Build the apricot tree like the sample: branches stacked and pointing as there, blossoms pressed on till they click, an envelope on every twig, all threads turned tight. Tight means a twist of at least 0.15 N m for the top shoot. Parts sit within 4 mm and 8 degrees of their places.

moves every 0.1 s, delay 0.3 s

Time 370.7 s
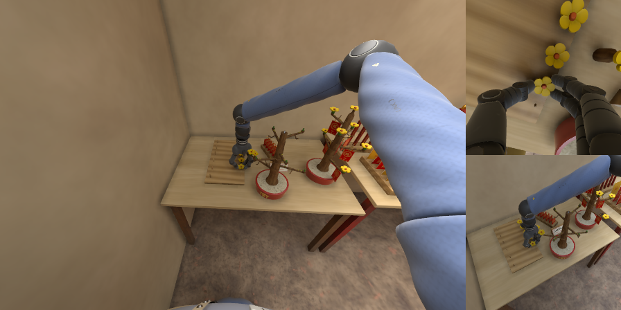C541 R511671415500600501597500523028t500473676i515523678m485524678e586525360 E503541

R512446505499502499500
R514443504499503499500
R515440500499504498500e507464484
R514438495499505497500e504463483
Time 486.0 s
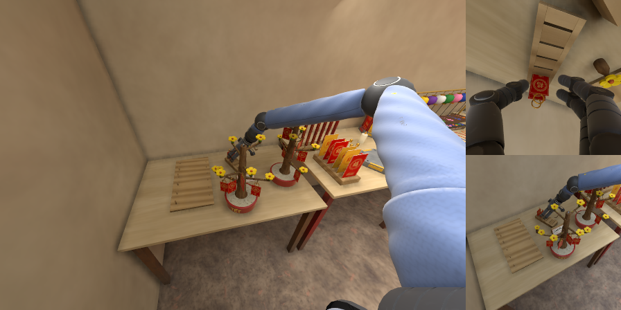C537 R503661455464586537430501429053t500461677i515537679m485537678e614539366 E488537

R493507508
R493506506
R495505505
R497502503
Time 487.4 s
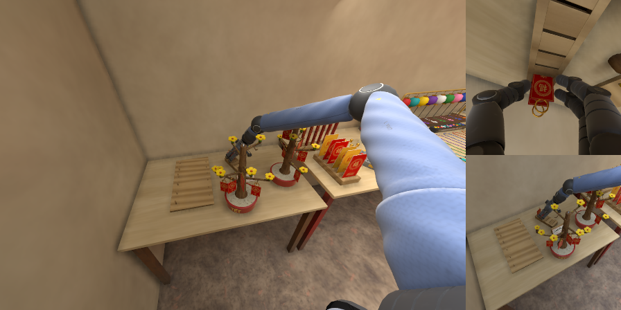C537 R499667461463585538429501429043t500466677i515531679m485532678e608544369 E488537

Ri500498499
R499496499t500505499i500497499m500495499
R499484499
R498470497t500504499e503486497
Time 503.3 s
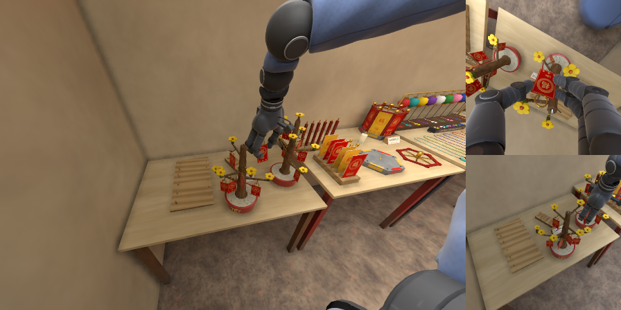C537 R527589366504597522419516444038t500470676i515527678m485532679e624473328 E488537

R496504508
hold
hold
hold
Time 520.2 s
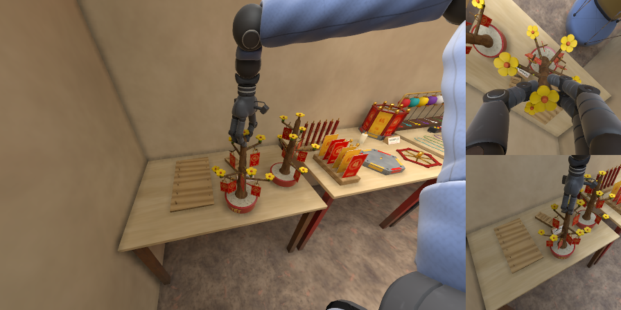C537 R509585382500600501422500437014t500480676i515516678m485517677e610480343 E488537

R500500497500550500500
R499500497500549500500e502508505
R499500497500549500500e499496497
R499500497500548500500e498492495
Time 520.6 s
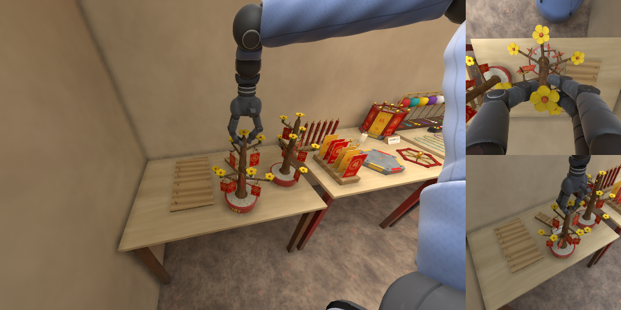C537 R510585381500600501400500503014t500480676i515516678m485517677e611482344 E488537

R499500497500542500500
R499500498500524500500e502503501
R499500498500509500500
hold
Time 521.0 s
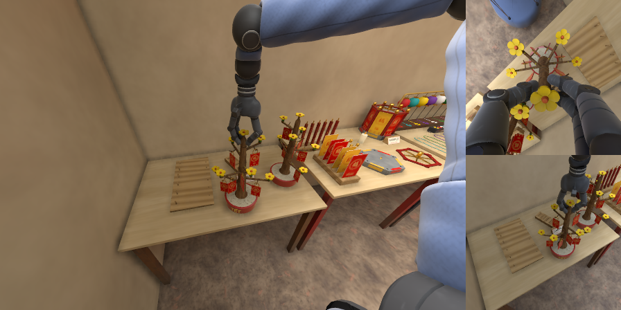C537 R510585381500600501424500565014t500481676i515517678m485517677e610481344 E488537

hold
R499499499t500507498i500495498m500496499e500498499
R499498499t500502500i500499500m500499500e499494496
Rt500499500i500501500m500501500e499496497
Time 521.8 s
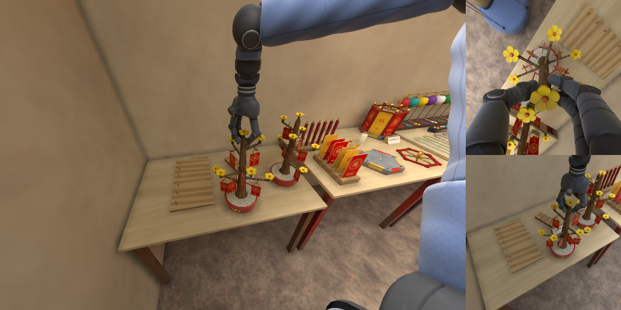C537 R510584381500600500428500570017t500479677i515518679m485519678e609477342 E488537

R499498500500451500500i500505500m500501500
R499498500500451500500i500503499m500501500e497493495
R499499499500453500500
R499498499501455500500m500502501
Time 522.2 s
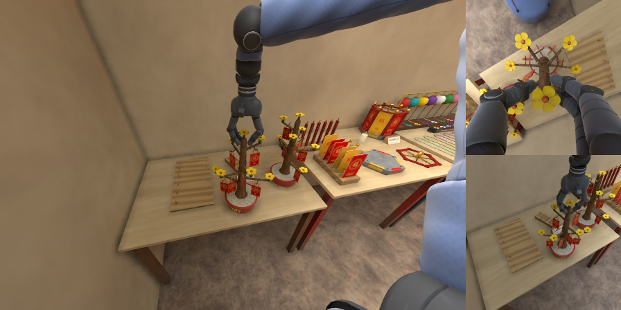C537 R510585381500600500401500515025t500475677i515523679m485522678e608473339 E488537

R499499499501453500500m500501500
R499499500500452500500m500501500
R499499500500451500500
R498499499500451500500
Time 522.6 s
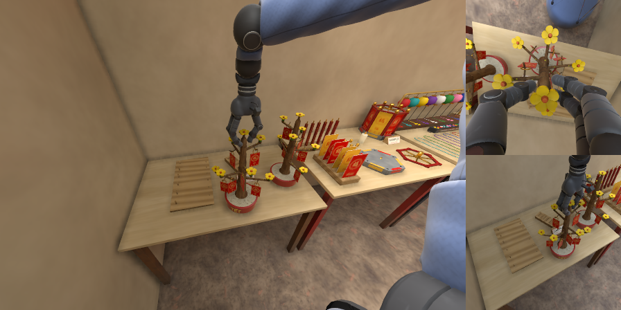C537 R510584382500600501414500449027t500475677i515524678m485523678e607471337 E488537

R498498499501451500500e495493496
R498498499501451500500
R499498498500451500500e495492495
R499499498500451500500
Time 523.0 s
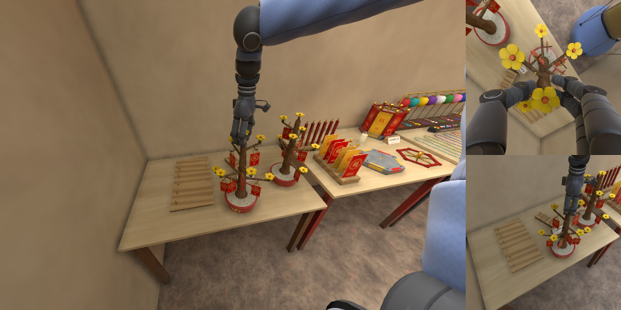C537 R509584382500600500460500408027t500475677i515524678m485524678e606470337 E488537

R498498499501451500500
R498499499501451500500e494492495
R499499498500451499500
R499498498500450500500e494491494
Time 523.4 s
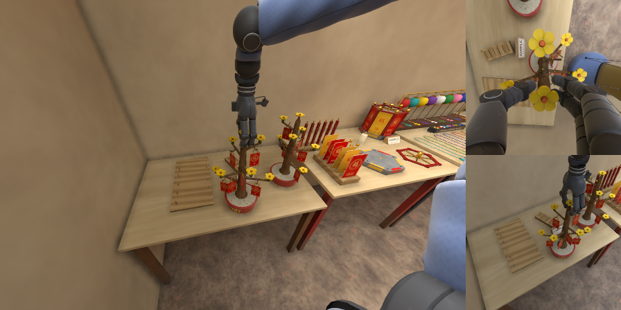C537 R509584382500600500539501408027t500475677i515524678m485524678e604465334 E488537

R499498498500451500500
R499499498500451500500
R499499498500451500500e494493494
R499498499500450500500
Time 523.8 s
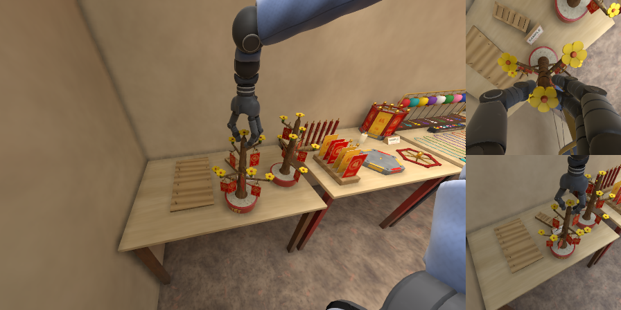C537 R509584382500600500590500457027t500475677i515524678m485524678e601461331 E488537

R499498498500451500500e494491492
R499499498500451500500
R500499498500451500500
R500498498500451500500e495491493
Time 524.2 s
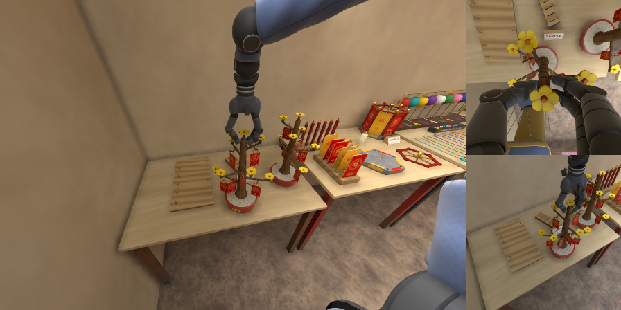C537 R509584382500600500596500528027t500475677i515524678m485524678e598457327 E488537

R500499498500456500500
R499498498500473500500
hold
hold
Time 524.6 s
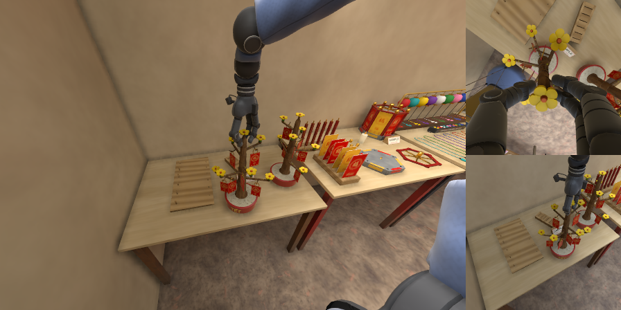C537 R509584381500600500555500583027t500475677i515524678m485524678e595453324 E488537

R499499499t500501500
Rt500506500i500496500m500495500
R499500499e506508506
Rt500506500i500496500e507508507
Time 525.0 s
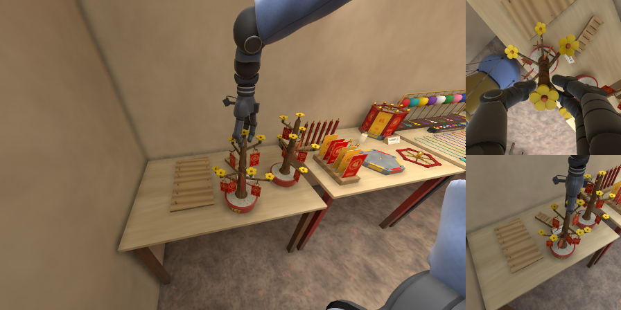C537 R509584381500600500548500588027t500475677i515524678m485524678e594452324 E488537

R499500499500503500500t500500499i500496500m500495500e507508507
R499499499501520500500t500499499i500496500m500495500e514518515
R499500500500538500500i500496500m500495500
R499499500500547500500t500502499i500501500m500499499
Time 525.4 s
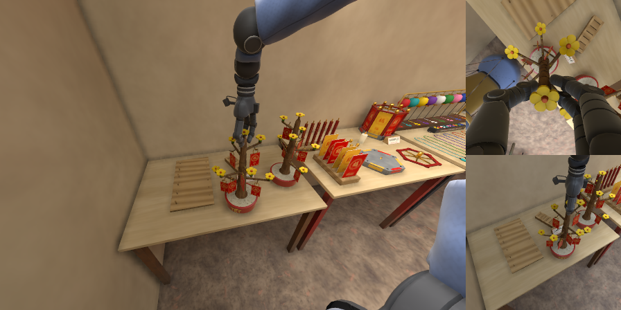C537 R509585381500600500550500587018t500479677i515520678m485519678e596454326 E488537

R498499499500548500500t500507498i500500499m500498498
R498499499500549500500t500511497i500496498m500496498e506511509
R499499500500550500500t500511497i500494498m500493498
R500498500500549500500m500493498
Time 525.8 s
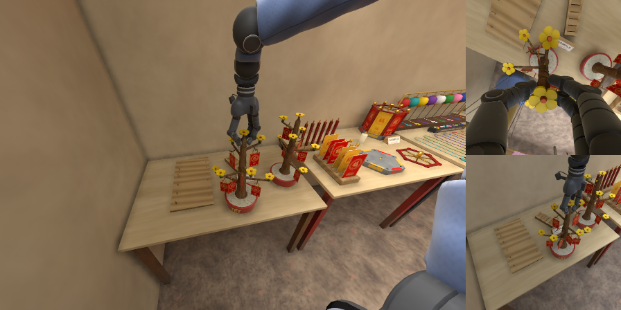C537 R509585381500600500591500542017t500478676i515518677m485517678e601462331 E488537

R500499500500548500500e505510507
R500499500500549500500
R500499499500549499500
R501499499500549499500e504510507
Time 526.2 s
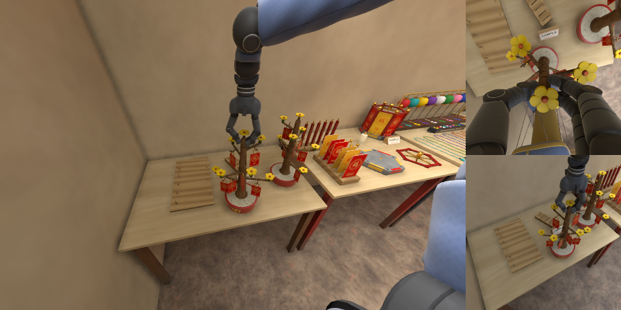C537 R509585382499600500596501471015t500480676i515517677m485517678e604466334 E488537

R501499499500549500500
R501499499500548500500e505509506
R501499499500549500500
R500499498500549499500e503509506
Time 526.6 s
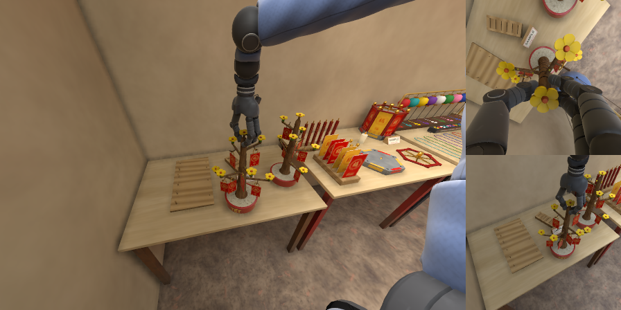C537 R509585382500600500553500415015t500480676i515518677m485517678e606470337 E488537

R501499498500549499500
R501499498500549500500e504509505
R501499498500549500500
R500499497500549500500e504509506
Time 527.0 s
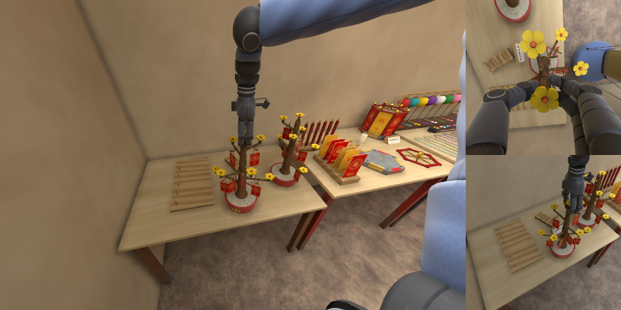C537 R509585382500600501485501401015t500480676i515518677m485517678e607473339 E488537

R500499497500549500500
R500499497500549500500e503508505
R500499497500550500500
R499499497500549500500e502508505
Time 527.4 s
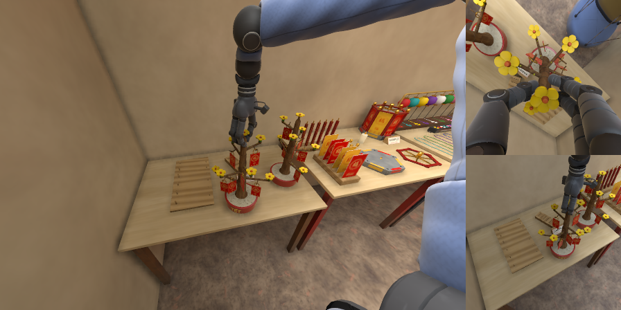C537 R510585382500600501424500435014t500481676i515518677m485517678e609476341 E488537

R499499497499549500500
R499499497499549500500e502508505
R499499498500549500500
R498499498500549500500e502508505
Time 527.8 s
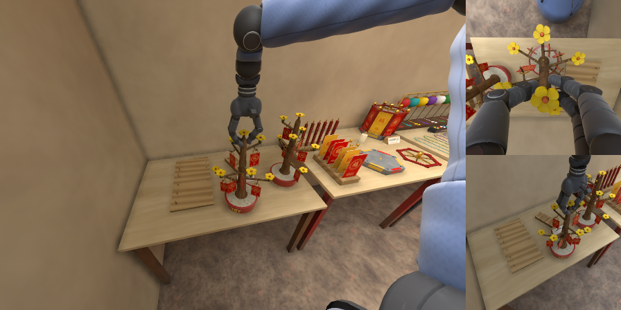C537 R510585382500600501400500502014t500481676i515518677m485517678e610479343 E488537

R499499498500540500500
R499499498500521500500
hold
R499499499t500505498i500497499m500495498
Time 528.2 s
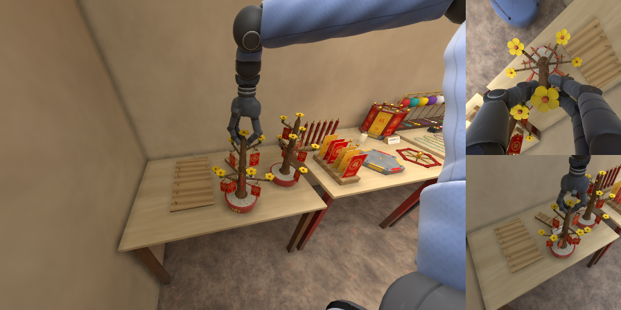C537 R510585381500600500423500564014t500481676i515518677m485517678e611482344 E488537

hold
Rt500503499i500498499m500497499
R499497499t500501500i500499500m500499500e498494496
R499496499t500499500i500501500m500501500e498492494
Rt500498500i500503500m500503500
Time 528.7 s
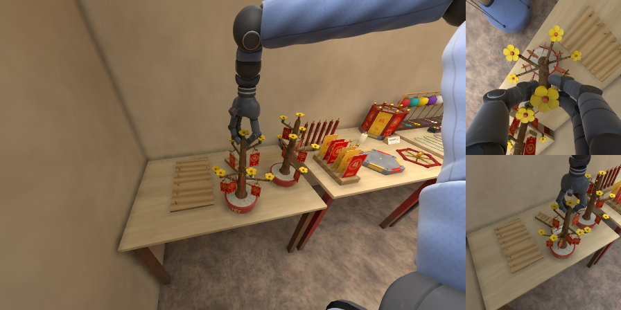C537 R510585381500600500427499568015t500480676i515518677m485517678e611482344 E488537

R499498499500492500500t500497500i500504500m500504500e499493495
R500498499500474500500t500497500i500504500m500504500
R500498499500459500500i500502500m500504500e497491494
R499499499500453500500i500501500
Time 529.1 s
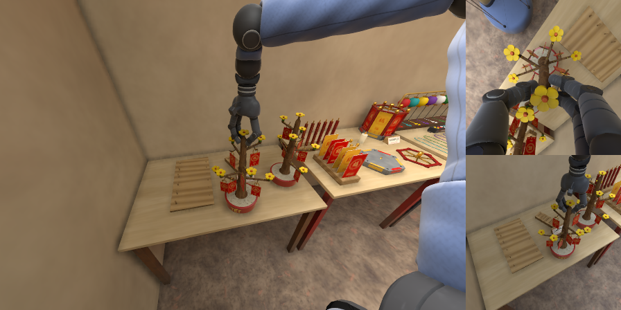C537 R510584381500600500427500568018t500478677i515519678m485519678e610479343 E488537

R499498499501452500500t500499500e497493496
R499499499501452500500i500501501
R499499500500451500500e497494496
R499499500500452500500i500501500
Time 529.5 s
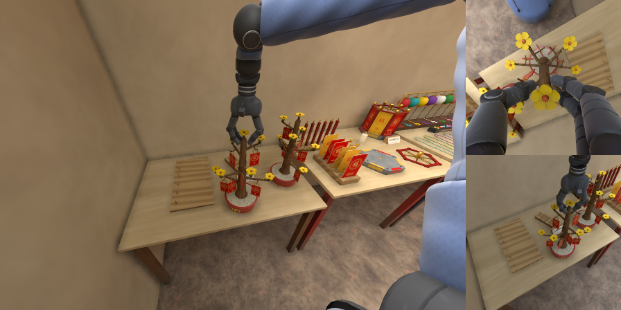C537 R510584381500600500401500515025t500475677i515523678m485524678e608474340 E488537

R499498499500454500500
R499498499501455500500
R499499499501453500500
R498499499500452499500
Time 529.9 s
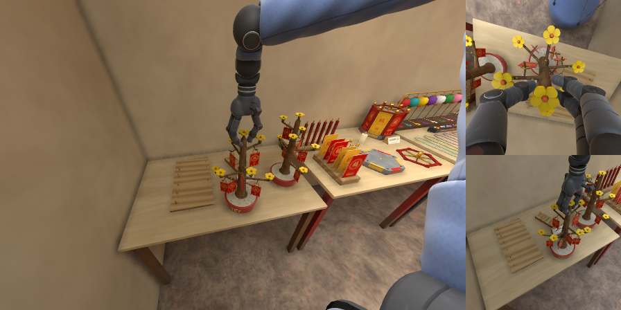C537 R510584382500600500415500447027t500475677i515524678m485524678e607472338 E488537

R498499499500451499500
R498498499500451500500e497494497
R499498499500451500500
R499498498500451500500e497492495
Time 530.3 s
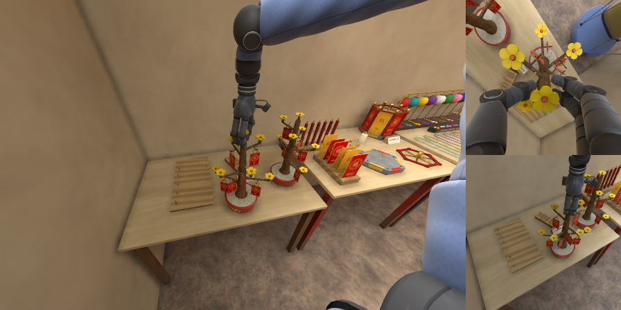C537 R509584382500600500468500405027t500475677i515524678m485524678e605470337 E488537

R498499498500452500500
R498499498500452500500e496493494
R499499498500451500500
R499498498501450500500e497492494
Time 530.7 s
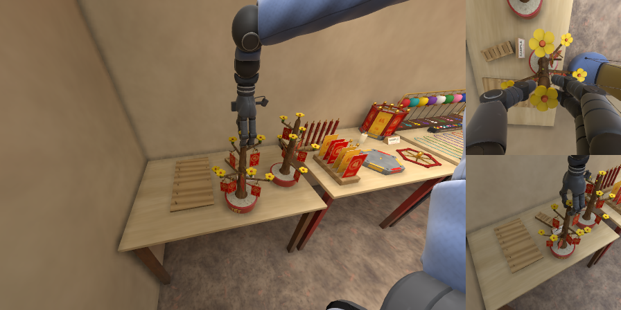C537 R509584382500600500539500408027t500475677i515524678m485524678e604466335 E488537

R499498498501450500500
R499499498500449500500e495491494
R499499498500450500500
R499498498500449500500e495492493
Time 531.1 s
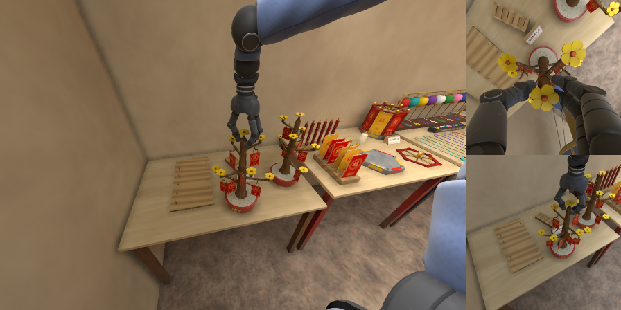C537 R509584382500600501590500457027t500475677i515524678m485524678e602462332 E488537

R499498498500449500500
R500498498500449500500e494491493
R500499498500449500500
R500499498500452500500e494492493
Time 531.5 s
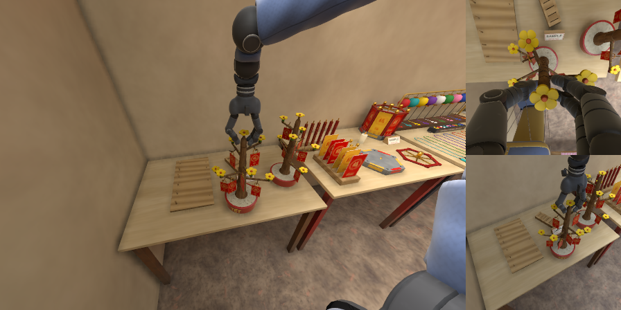C537 R509584381500600501595500530027t500475677i515524678m485524678e599458328 E488537

R499499499500468500500
hold
R499498499500498500500
hold
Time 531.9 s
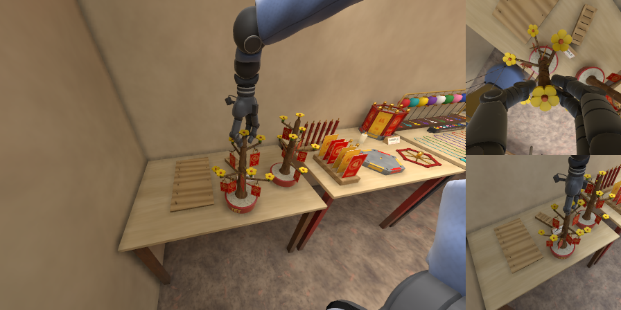C537 R509584381500600501553499584027t500475677i515524678m485524678e596454325 E488537

Rt500504500i500497500m500496500
R499499498t500506500i500496500m500495500e504505505
R499500498t500506500i500496500m500495500e506509507
Rt500506500i500496500m500495500e505508506
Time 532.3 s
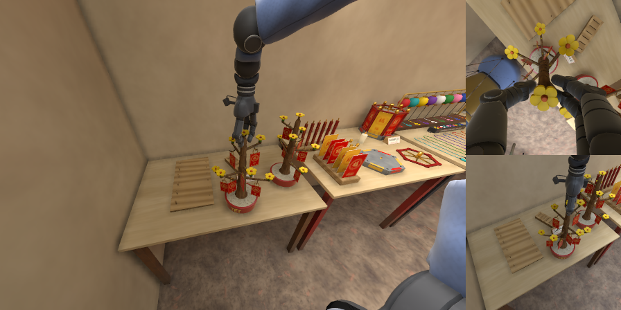C537 R509584381500600500549500587025t500476677i515523678m485523678e596454325 E488537

R500500499500502500500t500501499i500496500m500495500
R499499500500518500500t500500499i500501500m500495500e512518515
R499499500500537500500t500505498i500499499m500498499
R499500500500547500500t500509498i500496499m500496498
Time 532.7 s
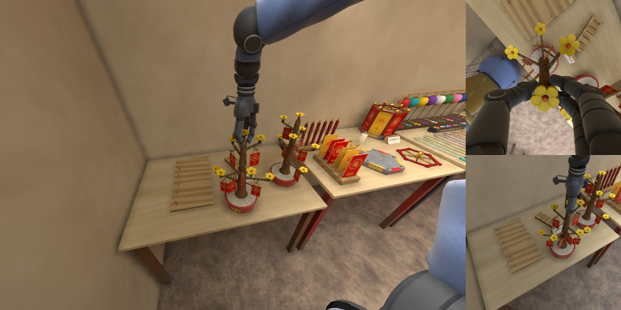C537 R509584381500600500550500587016t500480678i515519678m485518679e598456327 E488537

R498499499500549500500t500513496i500493498m500494497
R498499500500549500500t500513495
R500499500500550499500t500512496i500493498m500493498e504510508
R500499500500549499500
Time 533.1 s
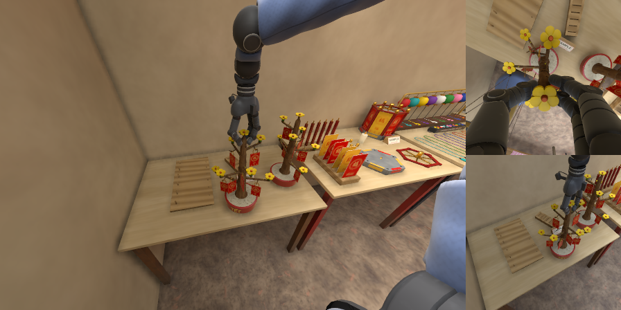C537 R509584381500600500590500543015t500481677i515519678m485517678e603464333 E488537

R500499500500549500500e504508506
R500499500500549500500
R501499500500549499500
R501499500500549499500e504510507
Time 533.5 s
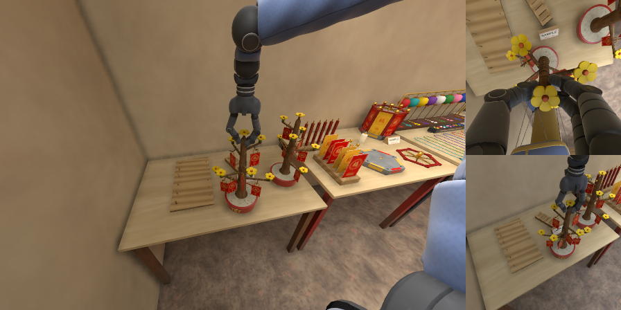C537 R509584382500600500596500472014t500481677i515519678m485516678e605467335 E488537

R501499499500549500500
R501500499500549500500e505509505
R501499498500549499500
R501499498500549499500
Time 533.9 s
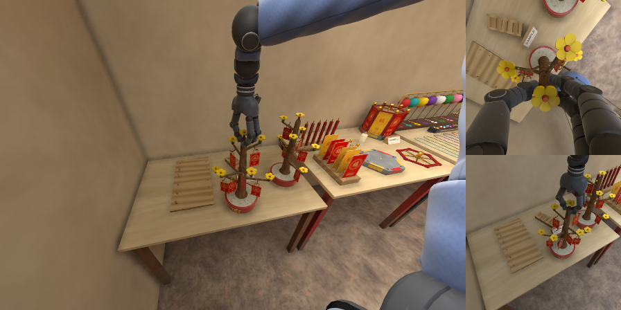C537 R509584382500600500554500416014t500481677i515519678m485516678e607471338 E488537

R501500498500549500500e504509506
R501499497500549500500
R501499497500549499500
R501500497500549499500e503509505
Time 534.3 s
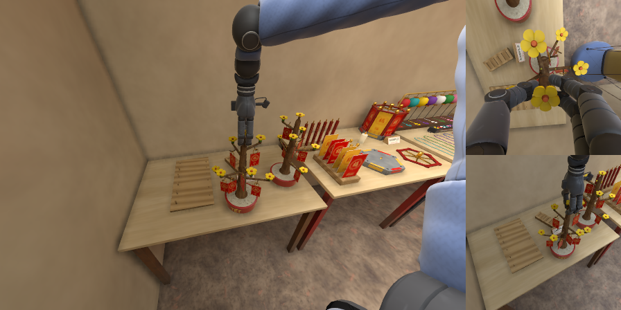C537 R509585382500600501485500401014t500481677i515519678m485516678e608475340 E488537

R500500497500549500500
R500499496500549500500e504508504
R500500497499549500500e503508505
R499500497499549500500
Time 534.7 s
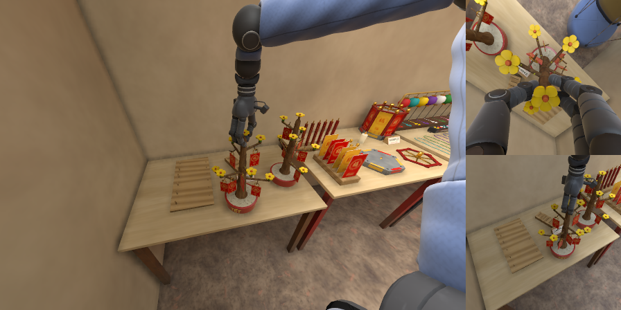C537 R510584382500600501424501435014t500481677i515519678m485516678e610478342 E488537

R499499496500549500500t500511496i500492497m500493497e503509505
R499500496500548500500e502507504
R498500497500548500500e502507504
R498499497500548500500
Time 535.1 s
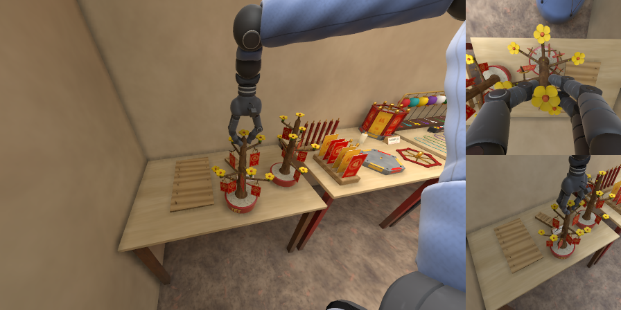C537 R510585382500600501400500502014t500481677i515519678m485517678e610481343 E488537

R498499497500542500500e500501501
R498499498500524500500
R498499498
R498499498500501500500
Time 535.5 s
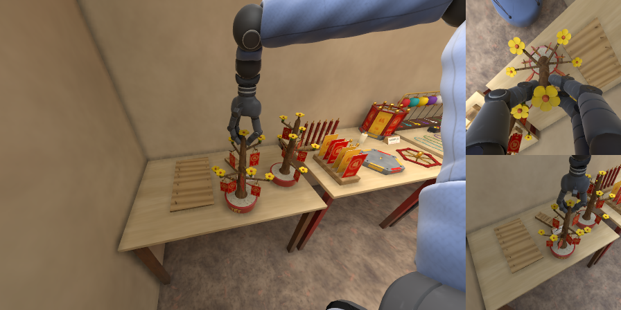C537 R510585381500600501423500564014t500481677i515519678m485516678e611482344 E488537

hold
hold
R499499499t500507497i500495498m500496498e500496496
R500498499t500502500i500499500m500499500e500493494
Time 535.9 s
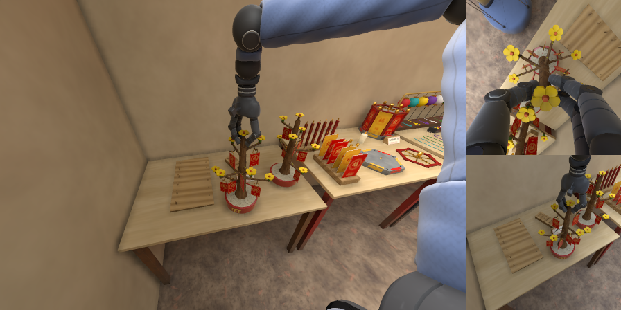C537 R510585381500600501428500569014t500481677i515519678m485516678e610482344 E488537

Rt500499500i500501500m500501500e501495496
R499498499500496500500t500498500i500502500m500502500e500496497
R499499499500480500500t500497500i500503500m500503500e498491494
R499499499500463500500t500494500i500505500m500506500
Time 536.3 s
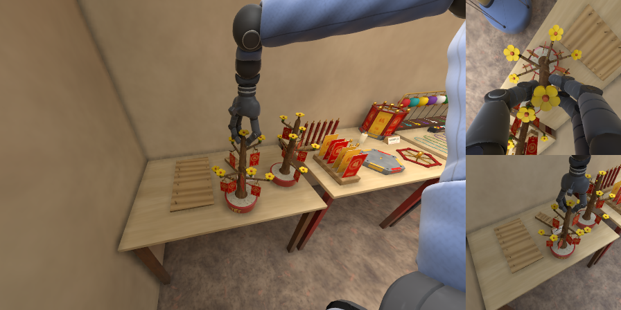C537 R510585381500600501428500569016t500480678i515520678m485518678e610479343 E488537

R499498499500454500500t500495499i500505500e498492495
R500498500500452500500t500497499i500502500
R499498500500452500500e498493495
R499499499500451500500i500499500
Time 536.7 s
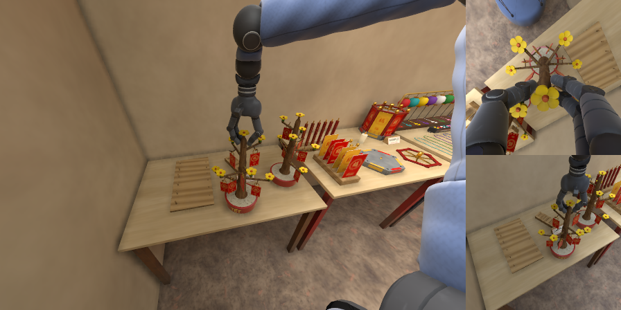C537 R510585381500600500405500531026t500475677i515524678m485523678e609475340 E488537

R499499499501451500500t500501500e498493495
R499499499501453500500e500500500
R499498499500454500500
R499499500500454500500
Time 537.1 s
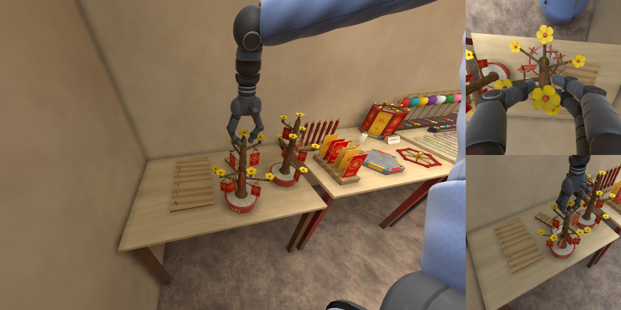C537 R510585382500600500408500461028t500474677i515524678m485524678e607472338 E488537

R498499499500453500500e496494497
R498499498500452499500
R498498498501451500500
R498498499501451500500e497494495
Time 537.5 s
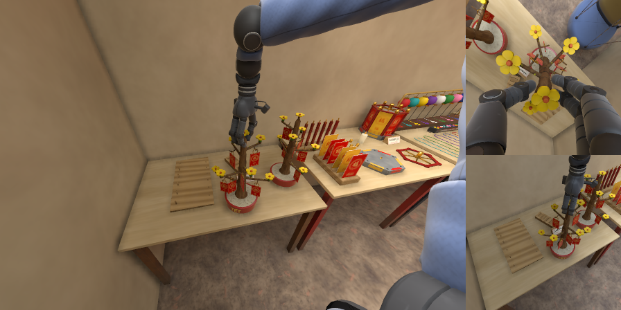C537 R510585382500600500454500411027t500475677i515524678m485524678e606471337 E488537

R499499499500452500500
R498499499500452500500e495492495
R499498498500451500500
R499498498500451500500e496491494
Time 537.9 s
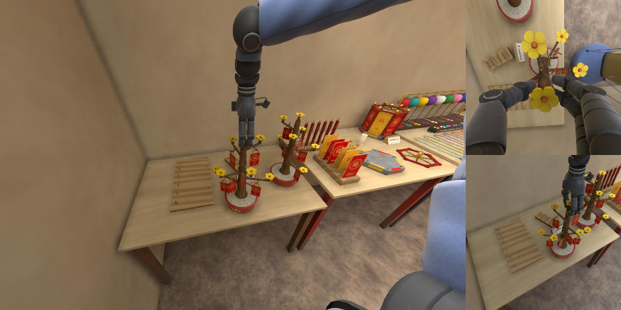C537 R509585382500600500524500403027t500475677i515524678m485524678e604467335 E488537

R499499498500451500500
R499499498500451500500
R499498498500451500500e496492493
R499498498501451500500
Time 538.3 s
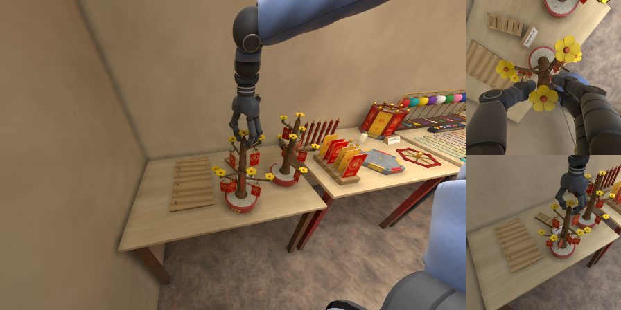C537 R509585382500600500582500442027t500475677i515524678m485524678e602463332 E488537

R499498498501451500500
R499498498500452500500e495492494
R500499498500452500500
R500499498500451500500e494491493
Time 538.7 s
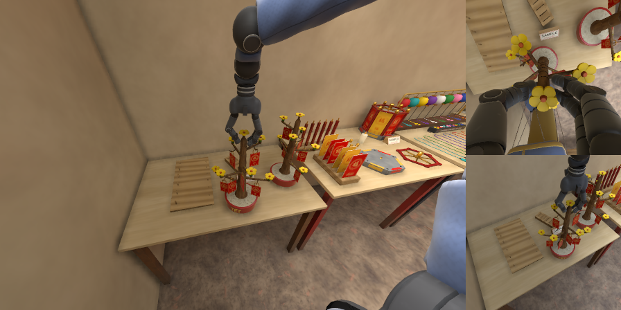C537 R509584381500600501599500511027t500475677i515524678m485524678e600459329 E488537

R500499498500452500500
R499498498500456500500
R500499498500473500500
hold
